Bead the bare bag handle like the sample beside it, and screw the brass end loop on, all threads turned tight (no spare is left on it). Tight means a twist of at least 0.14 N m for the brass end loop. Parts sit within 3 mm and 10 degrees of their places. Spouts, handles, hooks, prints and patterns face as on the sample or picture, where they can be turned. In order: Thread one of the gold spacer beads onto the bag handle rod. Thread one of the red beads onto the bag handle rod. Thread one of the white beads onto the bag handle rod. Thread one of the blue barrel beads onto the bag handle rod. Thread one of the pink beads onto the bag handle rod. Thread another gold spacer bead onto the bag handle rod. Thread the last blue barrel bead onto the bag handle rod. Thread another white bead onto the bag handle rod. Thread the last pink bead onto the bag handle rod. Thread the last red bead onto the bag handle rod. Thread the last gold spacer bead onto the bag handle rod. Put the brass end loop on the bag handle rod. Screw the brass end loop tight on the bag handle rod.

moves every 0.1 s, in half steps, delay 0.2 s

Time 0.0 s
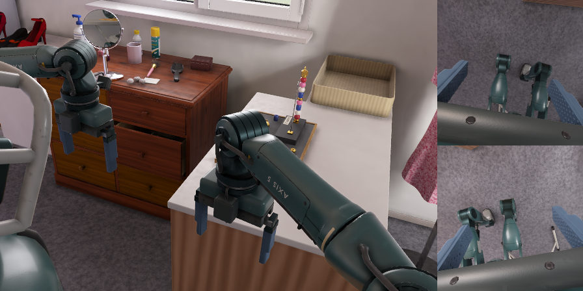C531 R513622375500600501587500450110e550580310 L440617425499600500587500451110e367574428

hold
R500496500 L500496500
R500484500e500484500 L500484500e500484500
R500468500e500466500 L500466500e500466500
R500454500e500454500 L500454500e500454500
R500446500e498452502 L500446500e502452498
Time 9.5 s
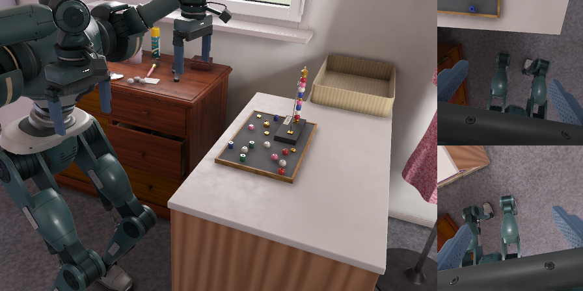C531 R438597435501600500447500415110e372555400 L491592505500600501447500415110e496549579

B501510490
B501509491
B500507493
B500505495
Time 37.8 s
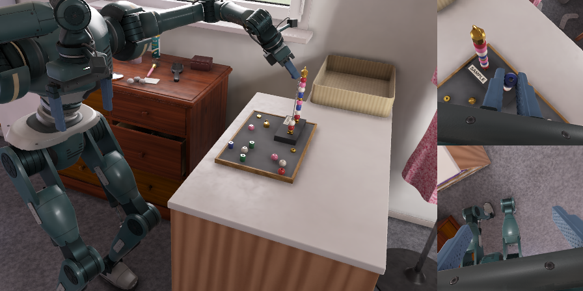C531 R438597437501600500443500418110e370555406 L572612549563577513520500402017e502575608

hold
hold
L500502500
hold
hold
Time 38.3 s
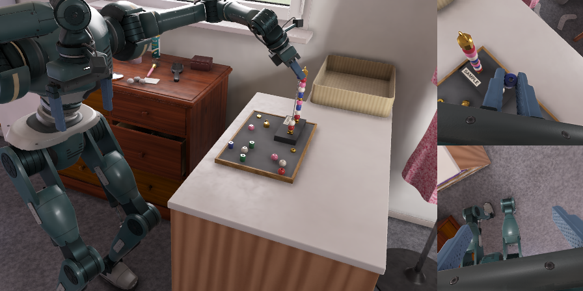C531 R438597438501600500443500418110e370555406 L574612548563577513520500402017e503574606

L500506500
L500514498
L500516500
L500514500
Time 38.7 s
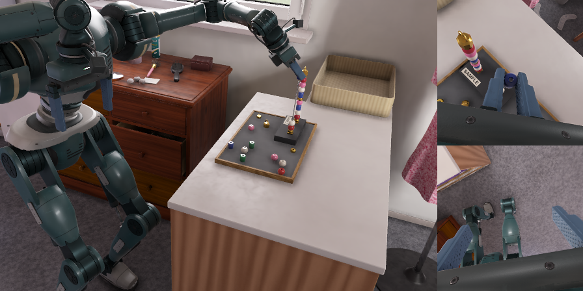C531 R438597438501600500443500418110e370555406 L574613547563577513520500402017e503575606

L500520500
L500532500
L500554500
L500572500
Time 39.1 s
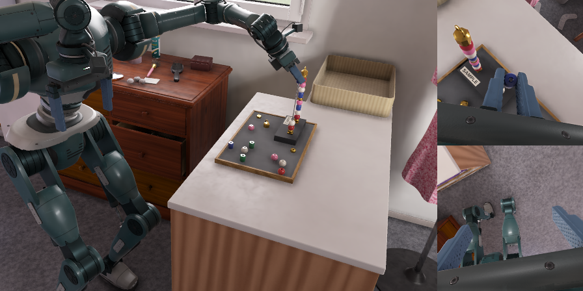C531 R438597438501600500443500418110e370555406 L574617547563576513520500402017e503576606

L500586500e505516495
L500588500
L498586500
L498580500
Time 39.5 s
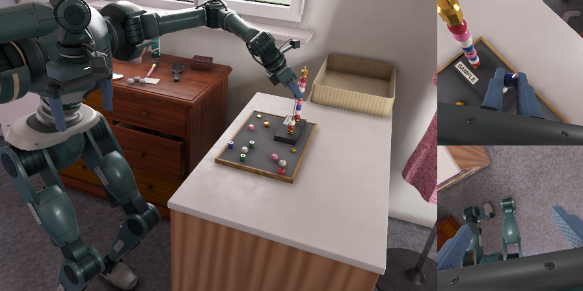C531 R438597438501600500443500418110e370555406 L574632547563576513520500402017e504580605

L500560500
L500538500500500500512
L498518500
hold
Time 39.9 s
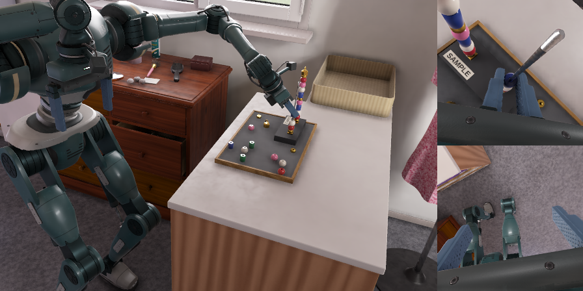C531 R438597438501600500443500418110e370555406 L573647548563577513520500402017e505584604

L500500498
hold
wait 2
L482496497
L461494494
